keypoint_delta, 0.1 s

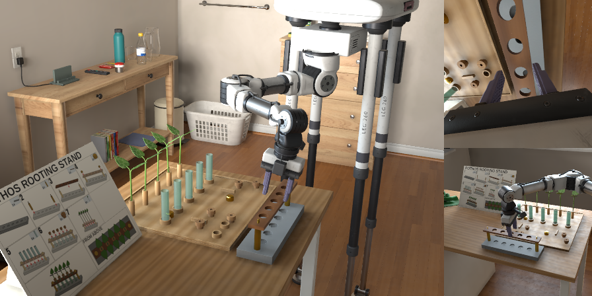R 166 651 1370, -14 99 6, 91 15 -37, 52. Base. Camera 775, 1 35 94, 100 -2 0

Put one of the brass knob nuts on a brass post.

R482474525500502487507499509 B500500500
